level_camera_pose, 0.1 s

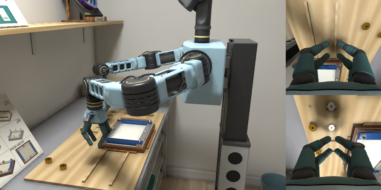R -216 488 1332, -1 100 -6, 98 0 -20, 8, tips 19 -13 130, 19 12 130, -19 11 130, -19 -11 130. L -176 463 935, 0 100 0, -98 0 20, 19, tips 18 17 131, 19 -18 131, -19 -17 131, -19 17 131. Base. Camera 1403, 0 29 96, 100 0 0
R446622583499600494598500480008t500500500i500500500m500500500r500500500 L456616484500600500402500520019t500500500i500500500m500500500r500500500 B500500500

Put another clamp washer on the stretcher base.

R445629585499600495598500480010t500500501i500502501m500502501r500498501
